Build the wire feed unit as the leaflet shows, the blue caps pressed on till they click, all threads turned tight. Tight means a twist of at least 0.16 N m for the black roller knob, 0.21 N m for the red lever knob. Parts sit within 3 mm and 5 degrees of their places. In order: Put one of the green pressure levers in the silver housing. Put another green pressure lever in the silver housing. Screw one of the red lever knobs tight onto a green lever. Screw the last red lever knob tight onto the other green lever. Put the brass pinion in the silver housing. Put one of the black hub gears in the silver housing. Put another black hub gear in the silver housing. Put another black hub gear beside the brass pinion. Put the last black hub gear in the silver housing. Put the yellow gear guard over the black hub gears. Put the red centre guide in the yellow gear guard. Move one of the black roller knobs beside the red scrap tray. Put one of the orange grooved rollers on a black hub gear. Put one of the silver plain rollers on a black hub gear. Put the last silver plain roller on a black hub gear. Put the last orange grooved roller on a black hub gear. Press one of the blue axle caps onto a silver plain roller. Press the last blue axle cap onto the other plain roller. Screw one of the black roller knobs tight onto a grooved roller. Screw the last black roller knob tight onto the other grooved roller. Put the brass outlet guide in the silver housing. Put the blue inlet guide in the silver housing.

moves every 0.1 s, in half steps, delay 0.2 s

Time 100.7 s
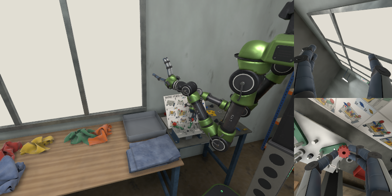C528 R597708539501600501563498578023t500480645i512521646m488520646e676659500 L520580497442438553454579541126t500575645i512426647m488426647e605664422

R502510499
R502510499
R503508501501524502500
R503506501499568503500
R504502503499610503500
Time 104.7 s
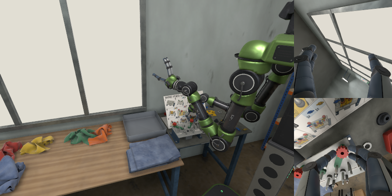C528 R598711539502600500600498503031t500474645i512522647m488522646e686662491 L520580497442438553454579541126t500575645i512426647m488426647e605664422

R498496501498350501500t500504500i500496500m500496500
R500496500498350501500i500495500
R500496500497364499500t500504500m500496500
R502498499497440499500t500502499i500498499m500499499
R501498497497528499500t500509497i500494498m500495498
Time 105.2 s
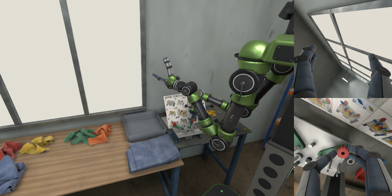C528 R597711539500600502551499586026t500476646i512520647m488519647e675658501 L520580498442438553454579541126t500575645i512426647m488426647e605664422

R502498499498600501500t500515494i500489496m500489496
R504498498499634503500t500516494i500488496m500488496
R504496498499646503500i500488496m500487496
R504496498499650503500m500488496
R504496498501652502500
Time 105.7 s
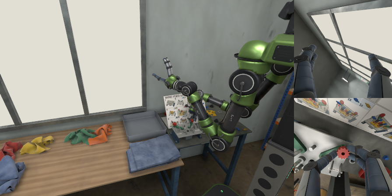C528 R597711539501600501585499552023t500478644i512518646m488518646e681661496 L520580497442438553454579541126t500575645i512426647m488426647e605664421

R501496497502644504500t500512496i500492497m500492497
R501496497502606504500t500504499i500497499m500497499
R501496497503556505500t500499500i500501500m500501500
R501496497501482502500t500498500i500502500m500502500
R502498499501418502500t500498500i500503500m500503500
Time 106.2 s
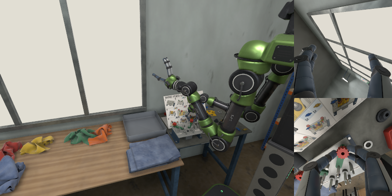C528 R597711539501600500596499471025t500477645i512518646m488518646e687663489 L520580497442438553454579541126t500575645i512426647m488426647e605664422

R500498500500376500500
R500498500501356502500i500502500
R500498500499352503500
R500496500499350503500t500503501i500497501m500497501
R500496500498350501500t500504501
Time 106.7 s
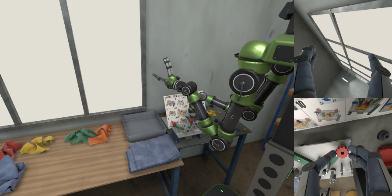C528 R598711539501600501591499542030t500474645i512521646m488521646e682661494 L520580498442438553454579541126t500575645i512426647m488426647e605664422

R500496500498364501500t500504500i500496500
R500498500497440499500m500498499
R501498497497528499500t500509496i500493497m500494497
R502498499500600500500t500515494i500488495m500489495
R504498498500634500500t500516494i500487495m500487495
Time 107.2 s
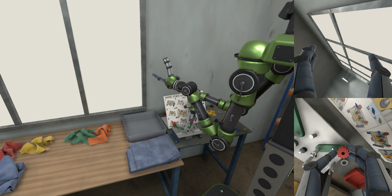C528 R597711539500600500546500589025t500477645i512519647m488519646e674658502 L520581498441438553454579541126t500575645i512426647m488426647e605664422

R504496498501646502500m500487496
R504496498499650503500t500516494
R504496498501652502500
R501496497502644504500t500512496i500491497m500491497
R501496497502606504500t500504499i500497499m500497499
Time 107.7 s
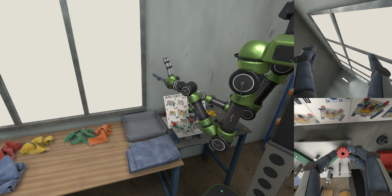C528 R597711539502600500599498513023t500478645i512518646m488517646e685662492 L520581497441438553454579541126t500575645i512426647m488426647e605664422

R501496497503556505500t500499500i500501500m500501500
R501496497501480502500t500498500i500502500m500502500
R502496499500418500500t500497500i500504500m500503500
R502498499500376500500i500503500m500503500
R500498500501358502500
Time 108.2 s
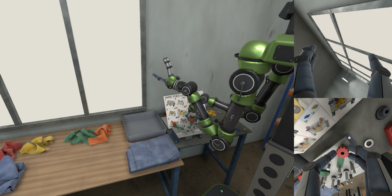C528 R598711539501600500599499485029t500474645i512520646m488519646e687663490 L520580497442438553454579541126t500575645i512426647m488426647e605664422

R500498500499352503500i500503500m500503500
R498496501499350503500t500503500i500496500m500496500
R498496501498348501500t500504500
R500496500498364501500
R502496499497440499500t500499500i500500501m500501500
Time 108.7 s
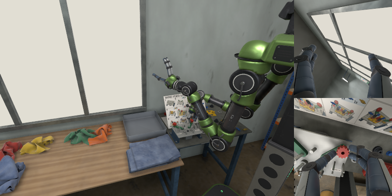C528 R597711539500600501567499575027t500476645i512520646m488519646e677659499 L520580498442438553454579541126t500575645i512426647m488426647e605664422

R502498499497530499500t500506499i500496499m500496499
R502498499499600498500t500512496i500490497m500491497
R504498498500634500500t500517494i500487495m500486495
R503498496501646502500t500510496i500493497m500491497
R504498498501650502500t500511496i500492497m500491497
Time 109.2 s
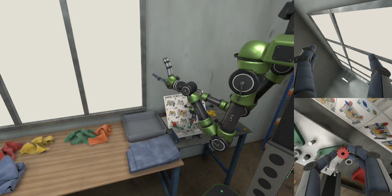C528 R597711539501600501573499568023t500478645i512518646m488518646e678660498 L520580497442438553454579541126t500575645i512426647m488426647e605664421

R504498498501652502500t500513495i500491496m500489496
R501496497502644504500t500511496i500492497m500492497
R501496497503606505500t500504499i500498499m500497499
R501496497503554505500t500499500i500501500m500501500
R501498497501480502500t500498500i500503500m500502500
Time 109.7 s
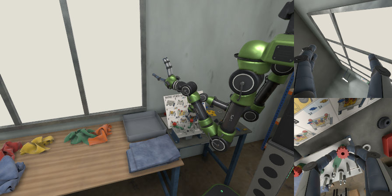C528 R597711539501600500597499477024t500478644i512518646m488518646e687663490 L520581497442438553454579541126t500575645i512426647m488426647e605664422

R502498499500418500500t500497500i500503500m500503500
R502498499500376500500
R500498500501356502500
R500498500499352503500
R498496501499350503500t500502501i500497501m500497501
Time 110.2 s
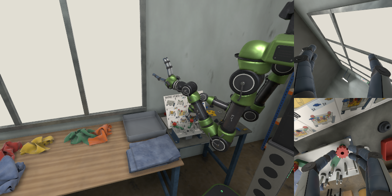C528 R598711539501600500597499523031t500474645i512521646m488521646e684662493 L520580497442438553454579541126t500575645i512426647m488426647e605664422

R500496500498350501500t500503501m500496501
R500496500498356501500t500504500i500496500m500496500
R501496497497394499500t500505500m500499500
Rt500506498i500495498m500495498
Rt500511496i500490497m500489496
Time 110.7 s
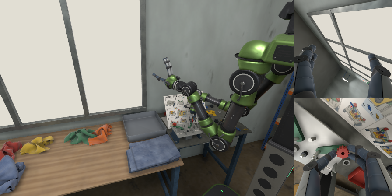C528 R597711539499600501536499593026t500477645i512519647m488519647e673657502 L520580498442438553454579541126t500575645i512426647m488426647e605664422

Rt500515494i500486495m500485494
Rt500512496i500488496m500487496
Rt500509497i500491497m500489497
R502498499500524500500
R502498499500568500500
R502498499500610500500m500489496
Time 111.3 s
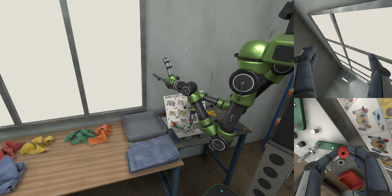C528 R597711539500600500527500596023t500479645i512518646m488518647e671656503 L520580498442438553454579541126t500575645i512426647m488426647e605664422

R504498498501636502500
R504498498501644502500
R504498498499648503500t500511496i500490497m500489496
R503498496499650503500t500513495i500489496m500488495
R503498496502650504500t500515495i500488496m500487495
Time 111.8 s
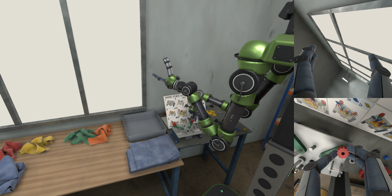C528 R597711539501600501586499551023t500478645i512518646m488518647e682661495 L520580497442438553454579541126t500575645i512426647m488426647e605664422

R501496497502626504500t500508498i500494498m500494498
R501496497502582504500t500501500i500501500m500501500
R501496497502516504500t500499500i500502500m500502500
R501498497503446501500t500497500i500503500m500503500
R502498499502394499500t500497500i500503500m500503500
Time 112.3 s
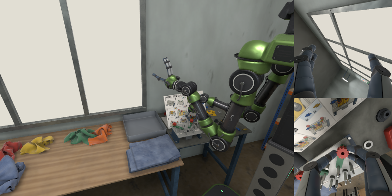C528 R597711539500600500596500471025t500477645i512518646m488519647e688663489 L520580497442438553454579541126t500575645i512426647m488426647e605664422

R502500499502364499500
R500498500500354500500t500499500
R498498501498350501500t500501500i500503500m500504500
R498496501498350501500t500504500i500496500m500496500
R500496500498348501500
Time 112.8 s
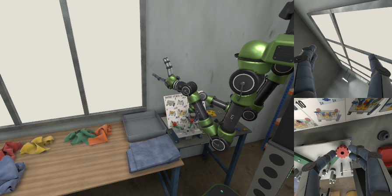C528 R598711539501600501591498542031t500473645i512522647m488522647e681661495 L520580497442438553454579541126t500575645i512426647m488426647e605664422

R502496499496398500500t500504500
R502498499497486499500t500500501i500499500m500499500
R502498499497570499500t500506498i500495498m500495498
R504498498500622500500t500512495i500490496m500490496
R503498496498642501500t500513495i500491497
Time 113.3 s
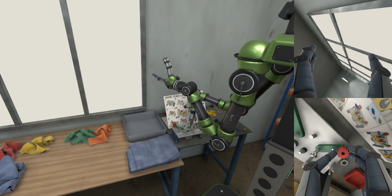C528 R597711540500600501547499588027t500476646i512519647m488520647e675658501 L520581498441438553454579541126t500575645i512426647m488426647e605664422

R503498496499648503500t500513495i500491497m500490496
R503496496499650503500t500514495i500490497m500489496
R503496496501650502500t500515494i500489496m500488496
R503496496502626504500t500508497i500495498m500494498
R501496497502584504500t500501500i500501500m500501500
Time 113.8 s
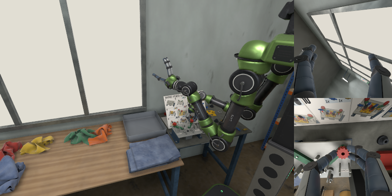C528 R597711540502600500599499513023t500478644i512517646m488518646e685662491 L520580498442438553454579541126t500575645i512426647m488426647e605664422

R501496497502518504500t500499500i500502500m500502500
R501496497501448502500t500498500i500503500m500503500
R502498499502394499500t500498500i500503500m500503500
R502498499500364500500
R500498500501352502500i500501500
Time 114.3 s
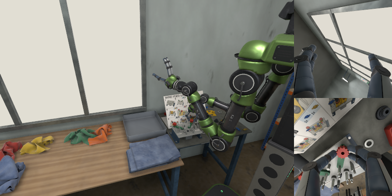C528 R598711539501600500599499485028t500475645i512520646m488520646e686663490 L520580497442438553454579541126t500575645i512426647m488426647e605664422

R498498501499350503500
R500498500499350503500t500504501i500496501m500496501
R500498500498350501500
R501496497497398499500t500504500m500496500
R501496497497486499500t500503499i500498499m500498499
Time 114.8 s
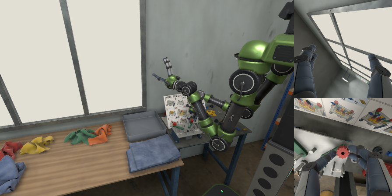C528 R597711539500600502567499575028t500476645i512520647m488521647e676659500 L520580498442438553454579541126t500575645i512426647m488426647e605664422

R502498499497570499500t500510496i500493497m500494497
R504498498498622501500t500515494i500488495m500488495
R504496498501642502500t500515494i500488495m500487495
R504496498501648502500t500516494i500487496
R504496498501650502500m500488496
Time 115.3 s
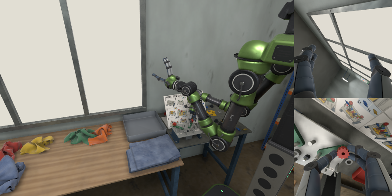C528 R597711539501600500574499568023t500479645i512518646m488518646e680660497 L520581497442438553454579541126t500575645i512426647m488426647e605664421

R504496498501652502500
R501494497502628504500t500508497i500494498m500494498
R501494497503584505500t500501500i500501500m500501500
R501496497502518504500t500499500i500502500m500502500
R502496499501448502500t500498500i500503500m500503500
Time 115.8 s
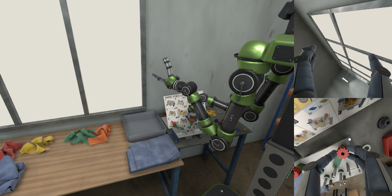C528 R597711539502600499597498478023t500477645i512518646m488518646e687663489 L520581497442438553454579541126t500575645i512426647m488426647e605664422

R502498499500394500500t500498500i500503500m500503500
R500498500500364500500
R500498500499352503500
R498496501499350503500
R500496500499350503500t500504500i500496500m500496501
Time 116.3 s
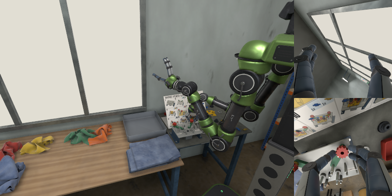C528 R598711539502600501597498523031t500474645i512522646m488521646e683662494 L520580497442438553454579541126t500575645i512426647m488426647e605664422

R500496500498350501500
R499496498498398501500t500504500
R501498497497486499500t500503499i500498499m500499499
R502498499497570499500t500509497i500493497m500494497
R504498498498622501500t500515494i500488495m500488495
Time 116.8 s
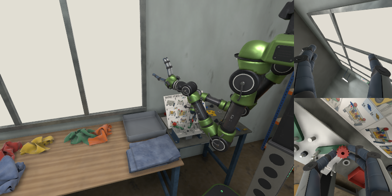C528 R597711539500600501541499591027t500476646i512520647m488520647e673658502 L520581498441438553454579541126t500575645i512426647m488426647e605664422

R504498498500642500500t500516494i500487496m500487495
R504496498501648502500m500487496
R504496498501650502500
R503496496502652504500
R501496497502628504500t500508497i500494498m500494498
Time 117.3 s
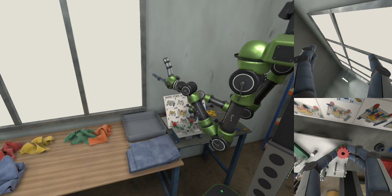C528 R597711539502600500594498534023t500478645i512518646m488518646e684662493 L520580497442438553454579541126t500575645i512426647m488426647e605664422

R501496497503584505500t500501500i500501500m500501500
R501496497502518504500t500499500i500502500m500502500
R501498497501448502500t500498500i500503500m500503500
R502498499500394500500i500503500m500503500
R501498502500364500500
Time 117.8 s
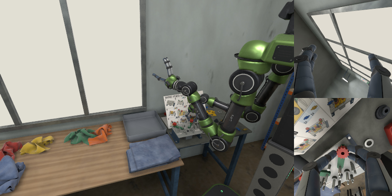C528 R597711539500600500596500473027t500476645i512520646m488519646e687663489 L520580497442438553454579541126t500575645i512426647m488426647e605664422

R501498502499354503500i500501500
R498496501499350503500
R500498500498350501500t500499500
R499496498498350501500t500504499i500497499m500496499
R499496498498374501500t500510497i500492498m500492498
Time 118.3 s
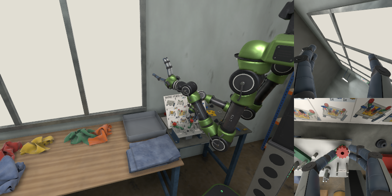C528 R598711539501600501580499560030t500475645i512522646m488522646e679660498 L520580498442438553454579541126t500575645i512426647m488426647e605664422

R501496497497418499500t500501501i500498501m500498501
R502496499497460499500t500500501i500499500m500499500
Rt500506498i500494498m500494498
Rt500514495i500489496m500489496
Rt500514495i500489496m500489496
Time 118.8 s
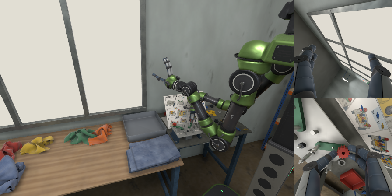C528 R597711539500600500527500596026t500477645i512520647m488520646e671656504 L520581498442438553454579541126t500575645i512426647m488426647e605664422

R502498499500508500500t500514495i500487496m500488496
R502498499502546499500t500514495
R502498499502590499500
R502498499501624502500
R502498499501642502500
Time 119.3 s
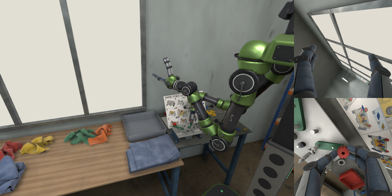C528 R597711539500600500537500593023t500479644i512518646m488518646e673657502 L520580497442438553454579541126t500575645i512426647m488426647e605664422

R502498499499648503500
R502498499499650503500
R502498499502650504500
R502498499502642504500t500511496i500491497m500491497
R502498499502604504500t500504499i500497499m500497499
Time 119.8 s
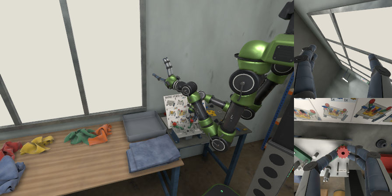C528 R597711539501600500597499523022t500479644i512518646m488518646e685662492 L520580497442438553454579541126t500575645i512426647m488426647e605664422

R502498499502554504500t500499500i500501500m500501500
R504498498503480501500t500498500i500502500m500502500
R504498498502418499500t500498500i500503500m500503500
R502498499502376499500m500502500
R500498500500356500500
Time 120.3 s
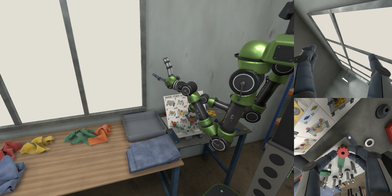C528 R597711539500600500597500478027t500476644i512520646m488519646e687663490 L520580497442438553454579541126t500575645i512426647m488426647e605664422

R500498500498350501500
R500498500498348501500t500498501i500497501m500497501
R499498498496350502500
R499496498496364502500i500499500m500500501
R500496500496442502500t500506499i500497499m500498499
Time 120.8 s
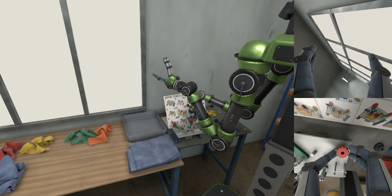C528 R598711539501600502574498568030t500474645i512521647m488520647e677659499 L520580498442438553454579541126t500575645i512426647m488426647e605664422

R500496500498530501500t500512497i500492497m500493497
R502498499499602498500t500517494i500488495m500488495
R504498498500634500500t500515494i500489496m500487495
R503498496500646500500t500515495i500489497m500487496
R504496498501648502500
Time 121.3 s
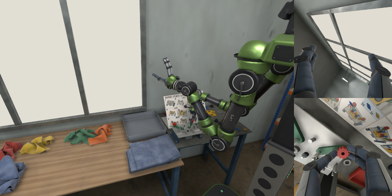C528 R597711540501600501567499574023t500478644i512518646m488518646e678660498 L520581498442438553454579541126t500575645i512426647m488426647e605664421

R503496496501650502500
R503496496502644504500t500511497i500491497m500491497
R501496497503606505500t500504499i500497499m500497499
R501496497503556505500t500500499i500501500m500501500
R501498497501480502500t500499500i500503500m500503500
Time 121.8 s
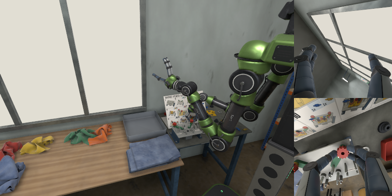C528 R597711539502600499599498484023t500477645i512517646m488518646e687663489 L520581498442438553454579541126t500575645i512426647m488426647e605664422

R501498497500418500500t500498500i500503500m500503500
R502498499500376500500t500499500
R500498500501356502500
R500498500499352503500
R498498501499350503500t500502501i500497500m500496500
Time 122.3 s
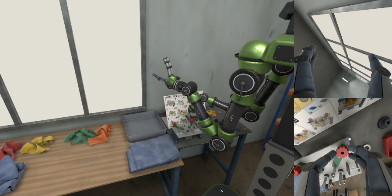C528 R598711539501600500599499513030t500474645i512521646m488521646e684662493 L520580497442438553454579541126t500575645i512426647m488426647e605664422

R498496501498350501500t500503501
R500496500498364501500t500503501i500501500
R500496500497440499500t500505500i500501500m500499500
R501498497497528499500t500506498i500495499m500496499
R502498499499600498500t500511495i500490497m500490496
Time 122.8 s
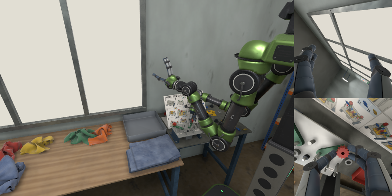C528 R597711539499600501544499590026t500476646i512520646m488519647e673658502 L520580498442438553454579541126t500575645i512426647m488426647e605664422

R504498498500634500500t500513494i500488496m500487495
R504498498501646502500t500510496i500492497m500489496
R504496498501650502500t500512496i500491497
R504496498501652502500t500514495i500490497m500488496
R501496497502644504500t500511496i500493498m500491497
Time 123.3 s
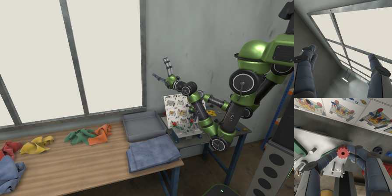C528 R597711539501600500590499543023t500478644i512518646m488518646e683662494 L520580497442438553454579541126t500575645i512426647m488426647e605664422

R501496497503606505500t500504499i500498499m500497499
R501496497503554505500t500499500i500501500m500501500
R501496497501480502500t500498500i500503500m500503500
R502496499500418500500t500498500i500503500m500503500
R502498499500376500500
